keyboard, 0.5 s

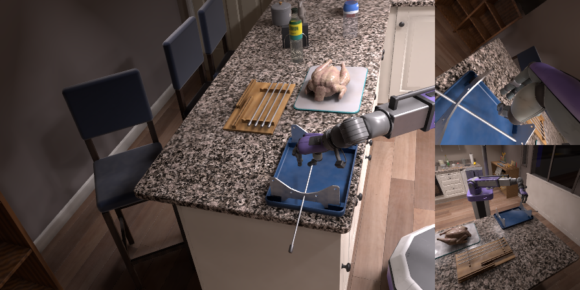R 145 904 1064, -9 93 35, -93 -20 29, 16, tips 15 32 122, 24 63 123, 6 63 123, -8 31 78, -18 32 70. Base. Camera 1072, -9 59 80, 99 16 0

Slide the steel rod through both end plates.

> z32 thumb 0 -31 2 index -3 32 -1 middle -1 -20 -18
